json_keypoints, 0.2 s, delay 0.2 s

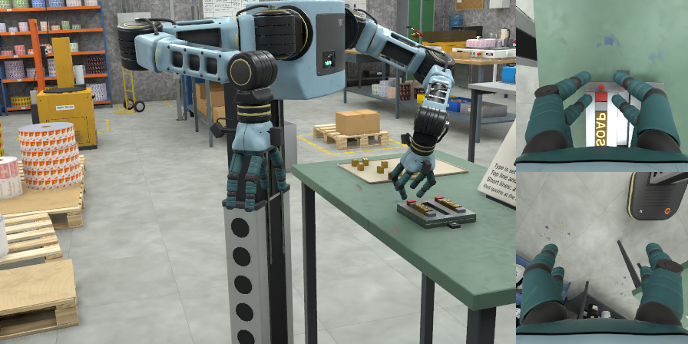R 151 -482 1070, 0 0 -100, 0 100 0, 112, tips 19 -66 131, 19 66 131, -19 66 131, -19 -66 131. L 287 120 921, -28 31 -91, 73 68 0, 28, tips 19 22 131, 19 -22 131, -19 -22 131, -19 22 131. Base. Camera 627 -1361 1369, -46 85 -25, 88 46 -4
{"right": {"points": [151.5, -482.3, 1190.2, 151.2, -548.1, 1070.1, 151.2, -416.4, 1070.2], "thumb": [18.6, -65.9, 131.1], "index": [18.6, 65.8, 131.2], "middle": [-18.6, 65.7, 131.2], "ring": [-18.6, -65.8, 131.2]}, "left": {"points": [320.4, 82.9, 1030.2, 304.4, 136.0, 921.0, 268.9, 103.1, 921.0], "thumb": [18.5, 22.2, 131.0], "index": [18.6, -22.4, 131.0], "middle": [-18.6, -22.2, 130.9], "ring": [-18.6, 22.4, 130.7]}, "base": [0.0, 0.0, 0.000]}

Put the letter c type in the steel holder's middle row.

{"right": {"points": [151.3, -482.1, 1190.2, 151.1, -548.1, 1070.3, 151.2, -416.4, 1070.2], "thumb": [18.6, -65.8, 131.2], "index": [18.6, 65.7, 131.2], "ring": [-18.6, -65.7, 131.2]}, "left": {"points": [320.7, 157.6, 1057.8, 277.6, 191.2, 949.5, 265.6, 157.9, 949.8], "thumb": [18.5, 17.7, 130.4], "index": [18.6, -16.2, 129.9], "middle": [-18.6, -16.1, 129.8], "ring": [-18.6, 16.3, 129.6]}, "base": [-0.1, -0.1, 0.000]}
